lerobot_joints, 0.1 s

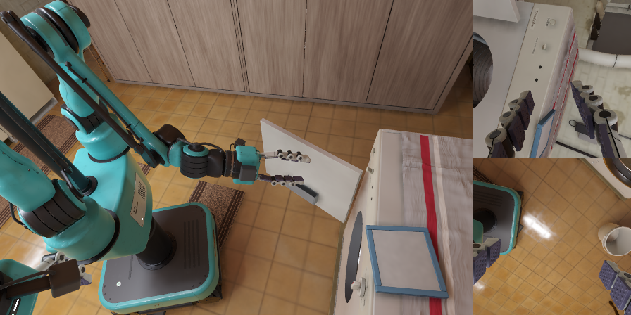R joints 56 -9 84 0 90 -56, 248 -479 1104, 0 0 -100, 0 -100 0, 116. L joints -42 33 143 -61 41 -1, 640 -170 929, 94 -9 -32, 33 35 88, 50. Torso joints 29. Camera 520 -564 1500, -4 64 -77, 98 -13 -15
{"right_j1.pos": 55.6, "right_j2.pos": -9.0, "right_j3.pos": 84.1, "right_j4.pos": 0.3, "right_j5.pos": 89.8, "right_j6.pos": -55.6, "right_grip.pos": 100, "left_j1.pos": -42.3, "left_j2.pos": 32.9, "left_j3.pos": 142.8, "left_j4.pos": -61.1, "left_j5.pos": 40.8, "left_j6.pos": -0.9, "left_grip.pos": 43, "t1.pos": 29.3}

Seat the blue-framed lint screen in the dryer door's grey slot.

{"right_j1.pos": 55.6, "right_j2.pos": -9.0, "right_j3.pos": 84.2, "right_j4.pos": 0.3, "right_j5.pos": 89.9, "right_j6.pos": -55.6, "right_grip.pos": 100, "left_j1.pos": -42.6, "left_j2.pos": 41.5, "left_j3.pos": 147.7, "left_j4.pos": -69.1, "left_j5.pos": 32.8, "left_j6.pos": -2.8, "left_grip.pos": 39, "t1.pos": 29.3}
